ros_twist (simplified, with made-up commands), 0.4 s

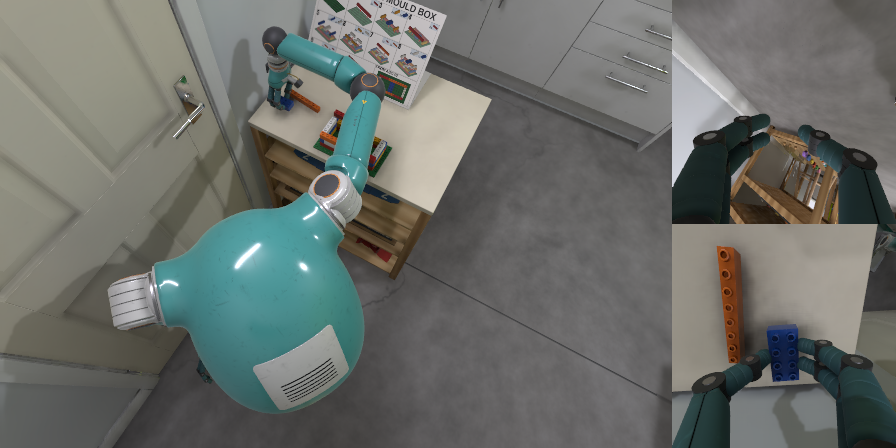R 595 -316 804, 0 1 -100, -51 86 1, 25, tips 0 -21 144, 12 21 146, -12 21 146. L 7 320 234, -68 31 -66, 1 -90 -43, 30, tips 0 24 146, 12 -23 147, -12 -23 147. Base. Camera -267 -17 1828, 35 -21 -91, -48 -88 2

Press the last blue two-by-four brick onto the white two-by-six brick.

right_twist: {linear: {x: -0.092, y: -0.048, z: 0.124}, angular: {x: 0.00, y: 0.02, z: -0.76}}
right_gripper: {position: 0.011}
right_thumb: {thumb_x: 0.000, thumb_y: -0.011, thumb_z: 0.009}
right_index: {index_x: 0.000, index_y: 0.008, index_z: 0.005}
right_middle: {middle_x: 0.000, middle_y: 0.008, middle_z: 0.005}
left_twist: {linear: {x: 0.000, y: 0.000, z: 0.000}, angular: {x: 0.00, y: 0.00, z: 0.00}}
left_gripper: {position: 0.030}
left_thumb: {thumb_x: 0.000, thumb_y: 0.000, thumb_z: 0.000}
left_index: {index_x: 0.000, index_y: 0.000, index_z: 0.000}
left_middle: {middle_x: 0.000, middle_y: 0.000, middle_z: 0.000}
cmd_vel: {linear: {x: 0.000, y: 0.000}, angular: {z: 0.000}}
